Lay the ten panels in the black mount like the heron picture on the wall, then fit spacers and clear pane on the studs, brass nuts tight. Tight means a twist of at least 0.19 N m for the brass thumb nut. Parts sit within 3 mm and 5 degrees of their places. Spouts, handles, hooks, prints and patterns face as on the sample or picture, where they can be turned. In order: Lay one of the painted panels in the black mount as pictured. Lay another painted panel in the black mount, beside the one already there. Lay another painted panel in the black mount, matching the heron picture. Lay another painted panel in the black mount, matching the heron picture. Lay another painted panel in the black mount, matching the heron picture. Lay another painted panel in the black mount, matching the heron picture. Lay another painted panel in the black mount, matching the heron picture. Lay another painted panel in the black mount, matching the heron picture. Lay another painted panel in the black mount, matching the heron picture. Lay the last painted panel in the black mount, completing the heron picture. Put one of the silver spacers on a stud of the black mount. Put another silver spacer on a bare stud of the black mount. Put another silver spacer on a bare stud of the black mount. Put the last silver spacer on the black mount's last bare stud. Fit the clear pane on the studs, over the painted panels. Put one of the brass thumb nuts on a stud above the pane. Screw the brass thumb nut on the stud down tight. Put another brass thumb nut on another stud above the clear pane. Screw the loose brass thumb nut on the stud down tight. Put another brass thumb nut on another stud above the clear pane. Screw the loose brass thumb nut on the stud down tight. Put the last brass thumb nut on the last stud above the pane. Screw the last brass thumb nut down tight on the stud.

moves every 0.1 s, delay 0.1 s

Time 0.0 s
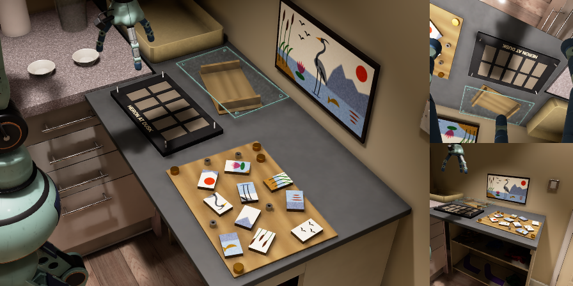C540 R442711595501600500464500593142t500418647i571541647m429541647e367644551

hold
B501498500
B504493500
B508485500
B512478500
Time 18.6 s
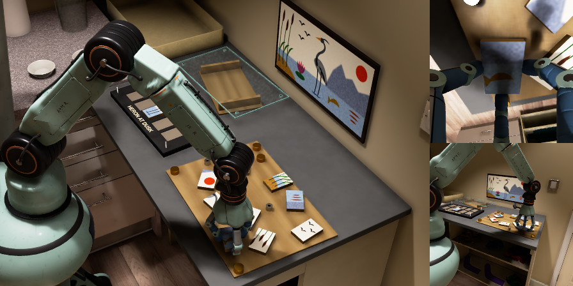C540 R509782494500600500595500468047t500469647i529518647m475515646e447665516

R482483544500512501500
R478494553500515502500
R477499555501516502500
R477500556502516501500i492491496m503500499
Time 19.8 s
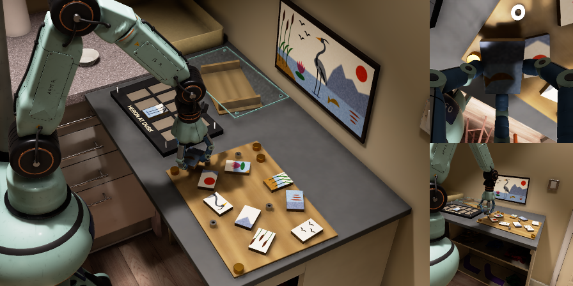C540 R480775562498600505555505417047t500469647i530517646m476515645e424651538

R477500556502515501500
R477500556502515501500
R477501556502516500500
R477501556502516500500
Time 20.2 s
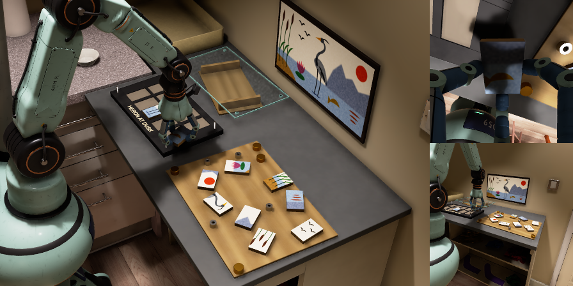C540 R470775586499600507534507406047t500469647i530517646m475516646e422651545

R477500556503515500500
R478503554503515500500
R480510549502513500500
R485515537502510501500
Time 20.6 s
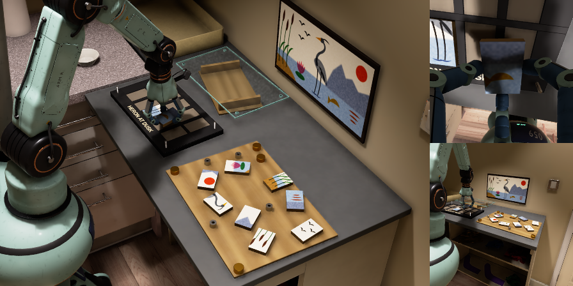C540 R460776610501600509512509401047t500469647i530517646m475516646e421653554

R493517520
R498513507501502500500
R500506501
hold
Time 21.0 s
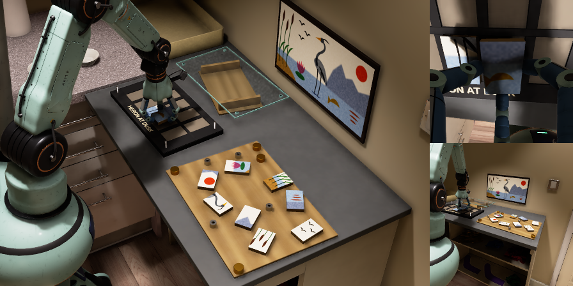C540 R457782618502599510505510401047t500469647i530517646m475516646e423657561

Rm501498500
hold
R501503499
R501508498501501500500
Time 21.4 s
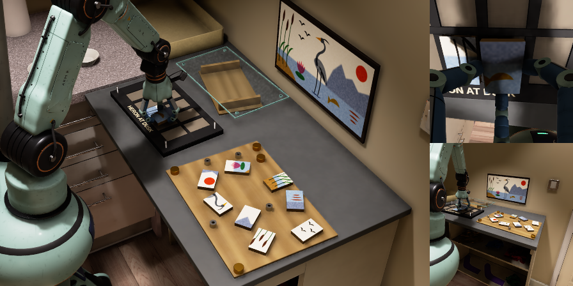C540 R457782617502599511505510401047t500468647i530517646m475515646e423657562

R501510498501502501500
R500508499
R500505500500500500500
hold
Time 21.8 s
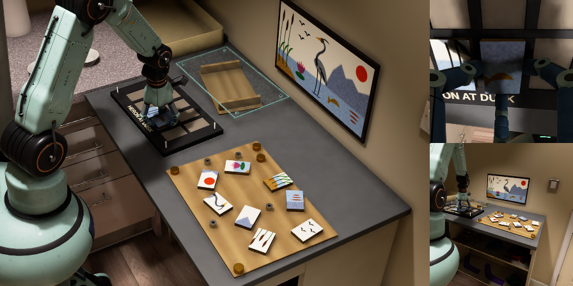C540 R458786617501599511503511401047t500468647i529517646m475515646e425658563

R500501499
R499501498
hold
Rm502500499
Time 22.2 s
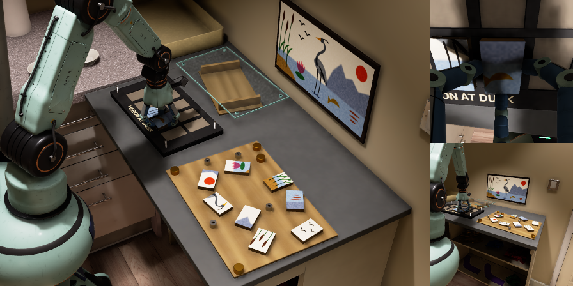C540 R457786616501599511503511401047t500468647i529517646m475514646e425658563

hold
hold
hold
R499500499
hold
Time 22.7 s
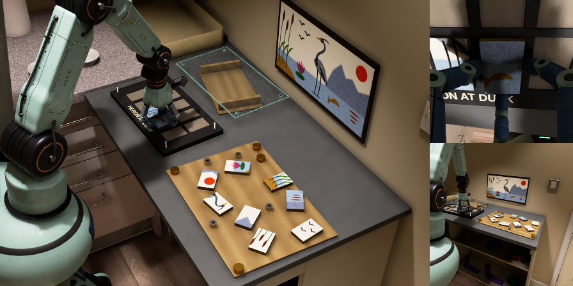C540 R457786616501599511503511401047t500468647i530517646m475515646e425658563

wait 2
Rt500504499i496496499m501500500
Rt500501500i499500500m500500501
Rt500498500i502501500m498501500
Rt500497500i503502500m497502500
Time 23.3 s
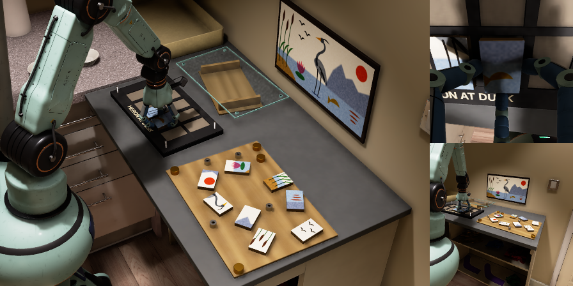C540 R457786616501599511503511401049t500466647i531517646m475515646e425658563

Ri502501500
hold
R500496500499500500500
R501489500497500500500
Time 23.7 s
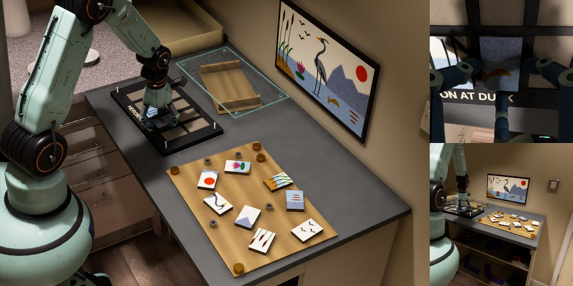C540 R457786616501599511503510401054t500464647i532518646m472517646e424658562

R505481493494496500500i499500500m498501500
R511474480492488501500m497501500
R519476466493481501500m497501501
R524488454496475500500
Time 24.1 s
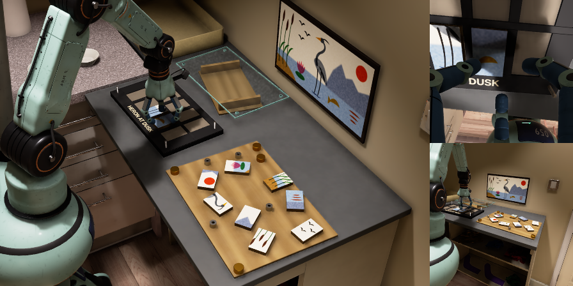C540 R461777610500600502515502401055t500464647i532518646m471517646e423656559

R527498448499471500500
R528500447500470500500
R528500447500471500500
R528500447499471500500
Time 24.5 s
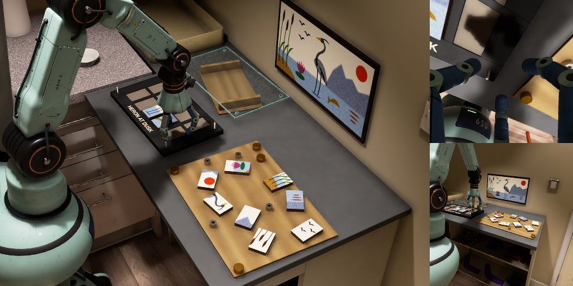C540 R474775584499600501559501419056t500464647i531518646m469518647e424653547

R528500447499470499500
R529500447500470499500
R529501447500470500500
R528501447499471500500
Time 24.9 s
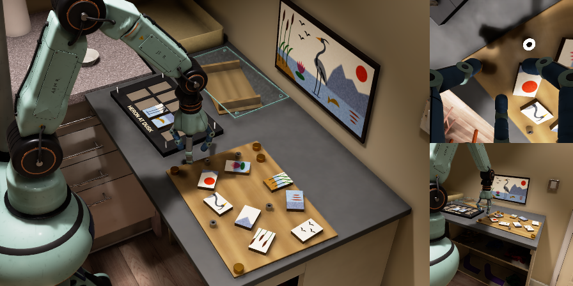C540 R484775564500600501586501448056t500464647i531518646m469518647e426652542

R528501447499471499500
R529500447500470499500
R528503448500471500500
R526508452499473500500
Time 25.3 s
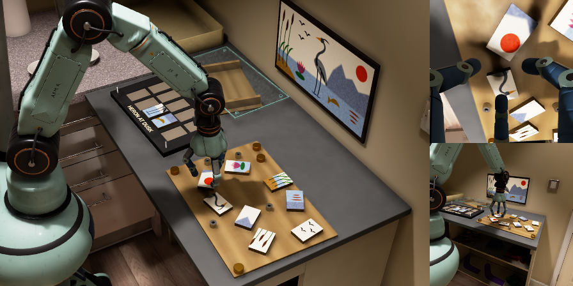C540 R498776538499600501600501496056t500464647i531518646m469518647e434655534

R520513465499480499500
R510515481499489499500
R503513494
R501506499
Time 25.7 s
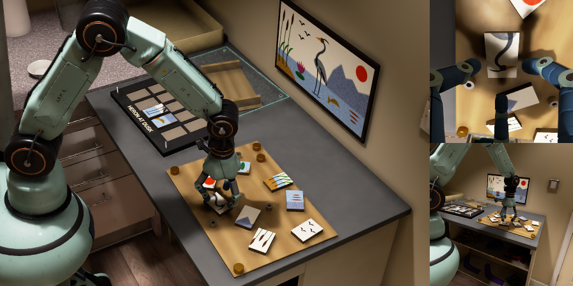C540 R503781528500600500599500515056t500464647i531518646m469518647e441659530

hold
hold
hold
R500508501t500498500i502501500m498501500
R501515501500499500500
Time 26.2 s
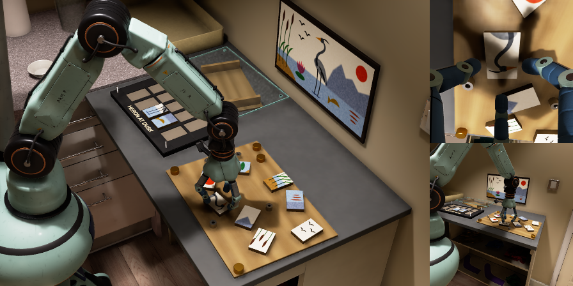C540 R503782528500600500599500515056t500464647i531518646m469518647e441659530

R501517501
R500515500
R499510500
hold
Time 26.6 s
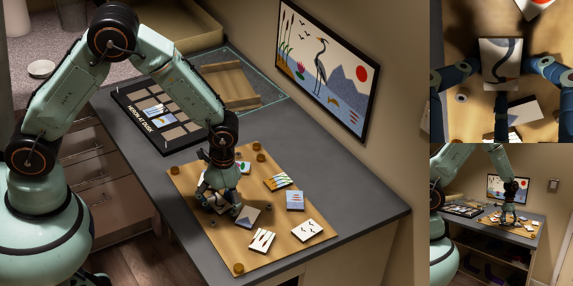C540 R504789528500600500599500516060t500462647i533519646m467519647e446662531

hold
hold
Rt500513500i490494500m511494500
hold
Rt500512499i490494500m511494499
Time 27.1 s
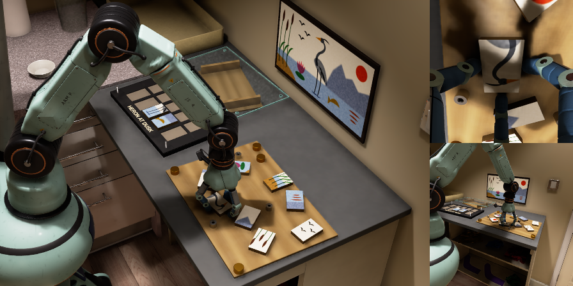C540 R504789528500600500599500516051t500467647i530518647m471517647e446662531

Rt500502498i497496498m501499498
Rt500505497i493493497m504498497
Rt500507497i491492496m505497497
Rm505498498
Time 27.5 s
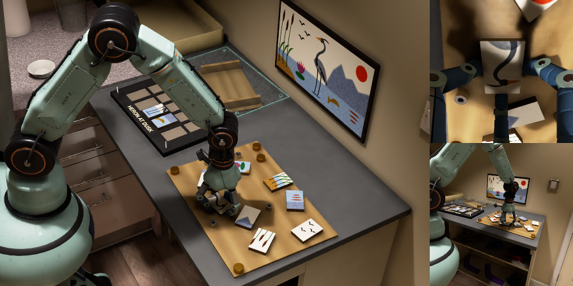C540 R504789528500600500599500516047t500468647i529518647m475514646e446662531

Rm504498499
Ri493493497
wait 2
R500493500
R500483501i493492497m504499499
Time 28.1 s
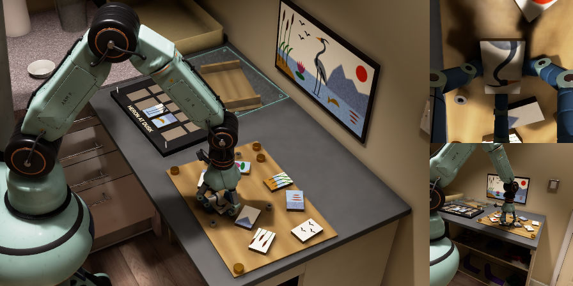C540 R504789528500600500599500516047t500468647i529518646m475514646e446662531

R498472509501497500500
R494466521501492500500
R490475537501487500500
R486489550501482500500
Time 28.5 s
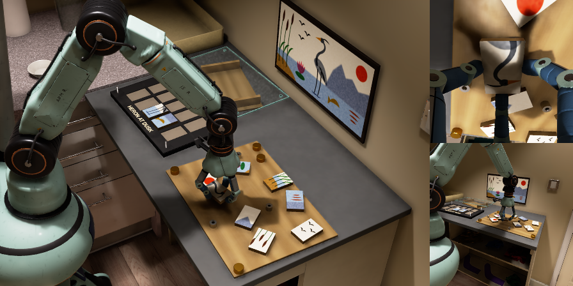C540 R502778532500600501598500521047t500468647i529518646m476515646e438658532

R485497556501480500500
R485499557502479500500
R485500556502479501500
R485500557502479501500
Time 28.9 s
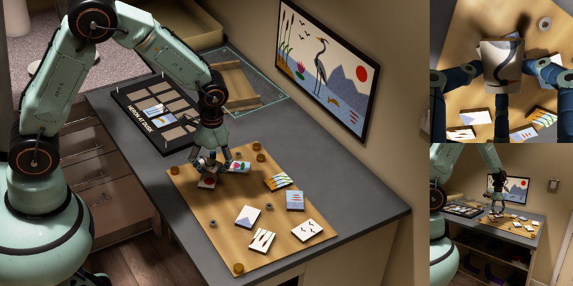C540 R496775555500600502588499548047t500468647i530518646m476515646e433655539

R485500557502480500500
R485500557502480501500
R484501557502479501500i493491497m503499499
R485501556502480501500
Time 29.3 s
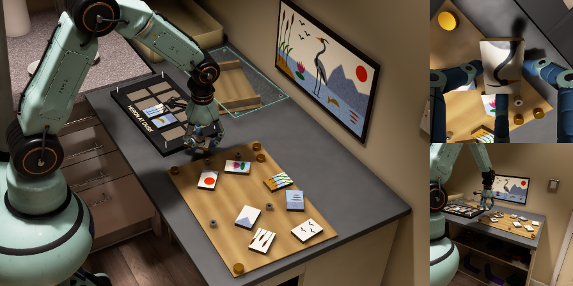C540 R488775584498600503565499576047t500468647i530518646m476515646e432657550

R485500557502480501500
R485500557502479501500
R485501557502479501500m502499500
R485501556502480502500
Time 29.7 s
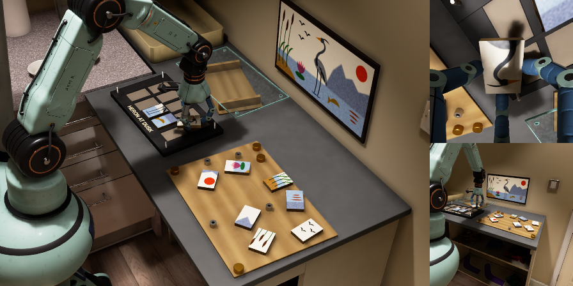C540 R482775609496600504539498592047t500468647i530517646m476515646e433662561

R485500557502480502500
R485501556502480501500
R486507551502481501500
R488513544501484501500
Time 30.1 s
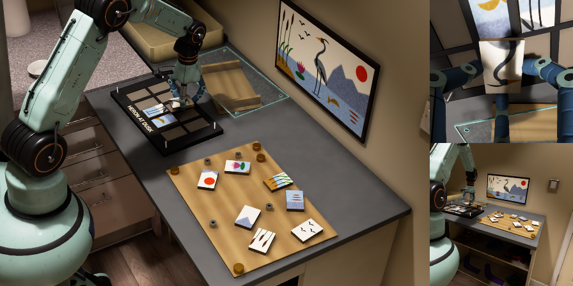C540 R475776633493600504509497600047t500468647i530517646m476515646e434670574

R493517527501490501500
R497516512
R500509502
hold
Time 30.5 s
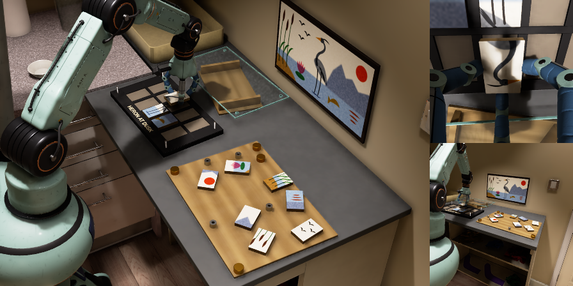C540 R472782643491600503497497600047t500468647i530517646m476515646e435675580

hold
hold
R500505499500501499500
R500509499500502499500
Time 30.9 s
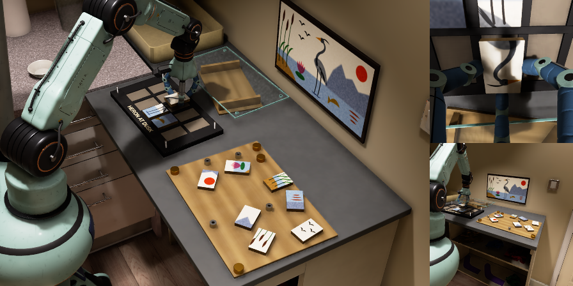C540 R472783643492600504497496600047t500468647i530517646m476515646e435675580

R500509500500502499500
R500507500
R500505499
hold
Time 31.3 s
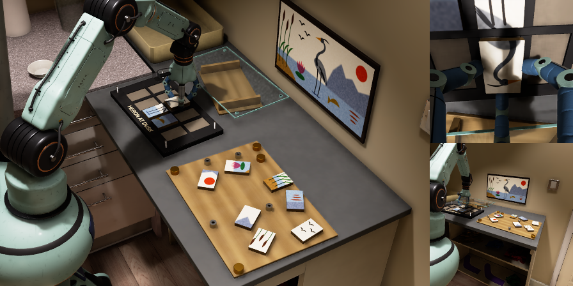C540 R472786643493600504499496600047t500468647i530517646m476515646e436676581

R502501500
hold
R502501500i491492497m501498500
hold
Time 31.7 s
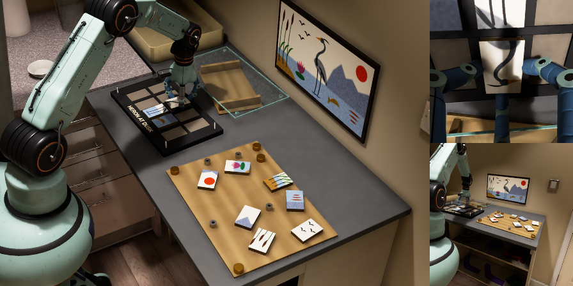C540 R473786643493600504499496600047t500469647i530517646m476515646e436677581

hold
hold
Rt500504499i496496499m500499500
Rt500501500i500499500m501500500
Rt500498500i502501500m498501500
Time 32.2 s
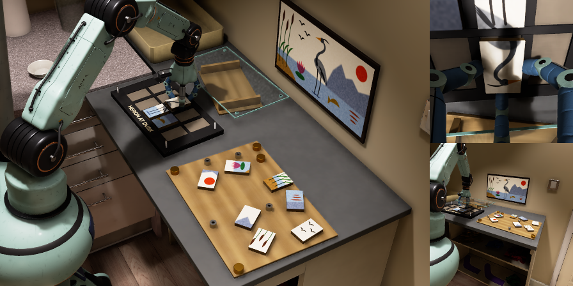C540 R473786643493600504499496600047t500468647i530518647m476515646e436677581

Rt500496500i503501500m496502500
Ri502501500
hold
Rt500497500i499499499
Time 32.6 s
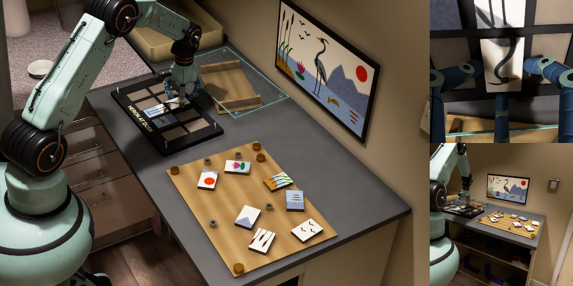C540 R473786643493600504499496600053t500466646i533519647m473516646e436677581

Ri498499499m498502500
R500497499499500500500i498499500
R500489499499500498500m498502501
R504480491498498496500m497501500
R509473476497496495500m497501500
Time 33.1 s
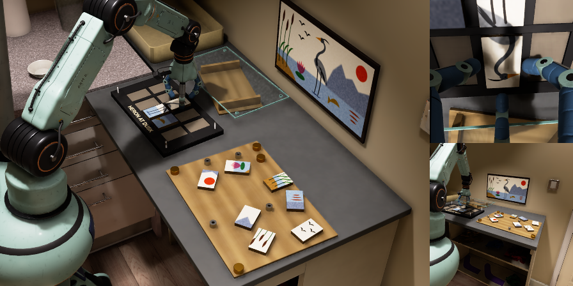C540 R474782641496600502498498600055t500464646i531518646m471518646e434674579

R516477461498495496500m498500500
R521488449499493498500
R523497444500492499500
R523500443500492500500
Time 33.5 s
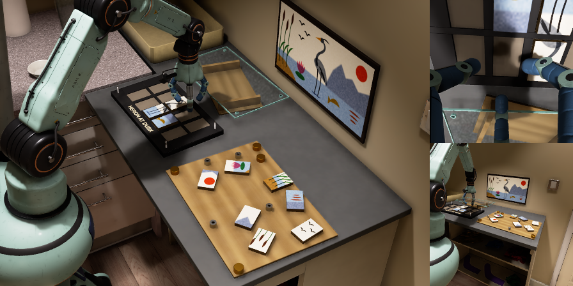C540 R482776621500600501488499599056t500464646i531518646m469518646e434665567

R523500442499492500500
R524500442499492500500
R524500443499492500500
R523500444500492500500
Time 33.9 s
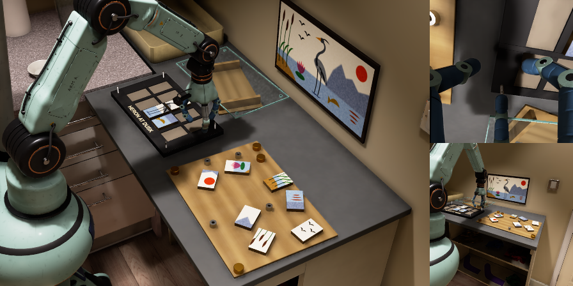C540 R491776599500600500478499597056t500464646i531518646m469518646e435662558

R523500443500492500500
R524500442499492500500
R524500444499492500500
R524500443499492500500
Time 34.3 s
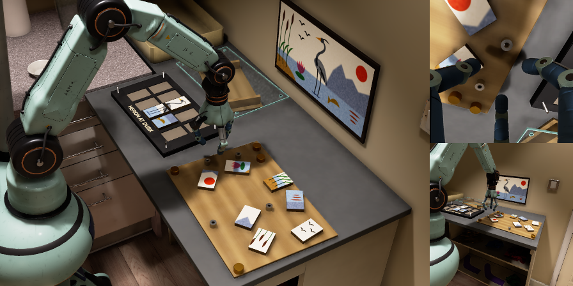C540 R502776571499600501465499594056t500464646i531518646m469518646e439660546

R524500443499492499500
R523500443499492499500
R523500443500492500500
R524500443500492500500
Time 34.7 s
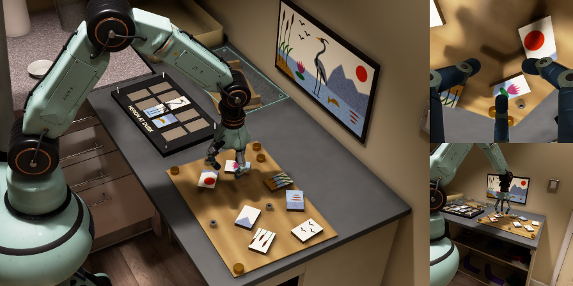C540 R513776545499600501454499589056t500464646i531518646m469518646e444662537

R524503445499492499500
R521507449499493499500
R516512461499495500500
R509516479499497500500
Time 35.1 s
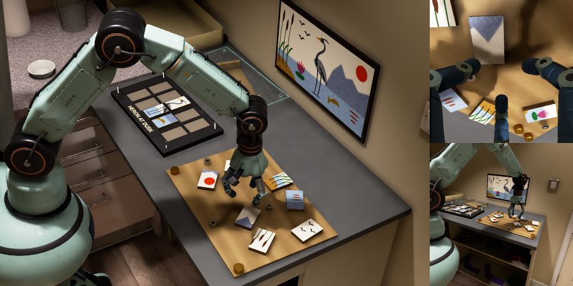C540 R521779524499600500445499583056t500464646i531518646m469518646e451667528

R503513493
R500506499
hold
hold
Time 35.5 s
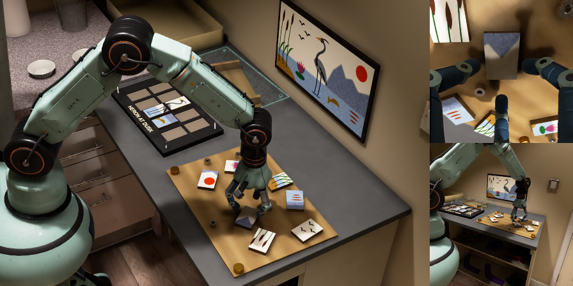C540 R522782522500600500444500583056t500464646i531518646m469518646e453668528

hold
R500507501
R500514501501499499500
R500517500
R500515500500500500500
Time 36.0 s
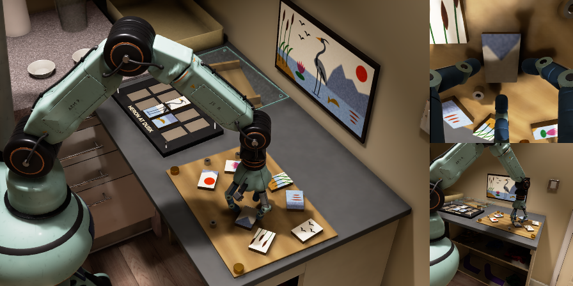C540 R522786522500600500443500582056t500464646i531518646m469518646e455670527

R500509500
hold
R500500500
hold
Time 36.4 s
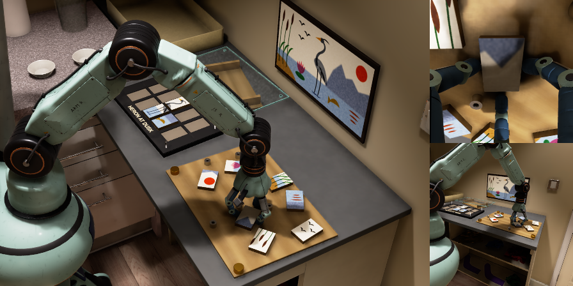C540 R522789522500600500443500582056t500464646i531518647m469518646e456671527

Rt500506500i495497500m504497500
Rt500512500i490494500m510494500
Rt500512500i490494500
Rt500501499i497497499m500500499
Rt500503497i494493496m501499498
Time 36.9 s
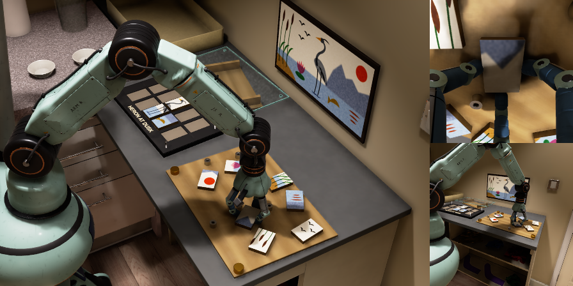C540 R522789522500600500443500582046t500469648i528519648m476514647e456671527

Rt500505497i492492496m503498498
Rt500509497i491491496m506496498
Rt500509498i492492497m505497499
hold
